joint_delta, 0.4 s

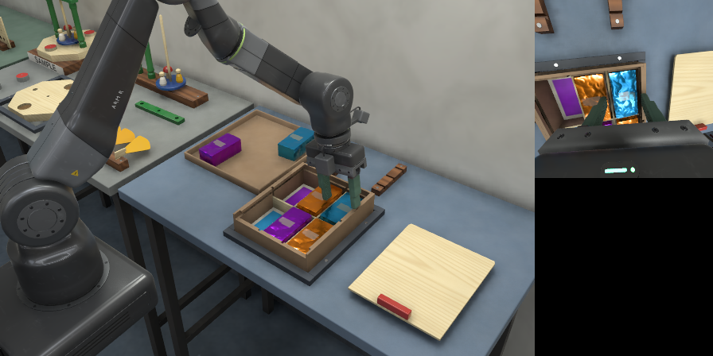R joints 23 46 84 -13 46 -12, 523 -301 65, 0 -18 -98, -3 -98 18, 60. Torso joints 434. Base. Camera -235 -764 768, 61 53 -59, 63 -77 -4

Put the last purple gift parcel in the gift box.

R488481502507520504500 B500500500
